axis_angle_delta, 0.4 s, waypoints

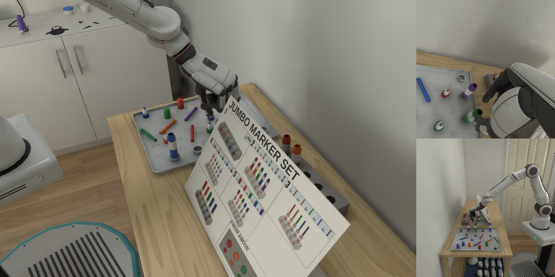R 631 -248 132, -1 0 -100, 61 -79 0, 20, tips 21 38 176, 22 96 178, 9 61 105, -14 57 94, -30 55 85. Base. Camera 130 -900 715, 44 63 -64, 79 -61 -6

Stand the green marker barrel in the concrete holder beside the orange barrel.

position: 0.0 -0.1 -0.2; rotation: -0.12 -0.99 -0.07 0.2; gripper: 2.0; thumb: 0.1 -0.1 0.0; index: -0.1 -0.1 0.0; middle: 0.0 0.0 0.0; ring: 0.0 0.0 0.0; little: 0.1 0.0 0.0
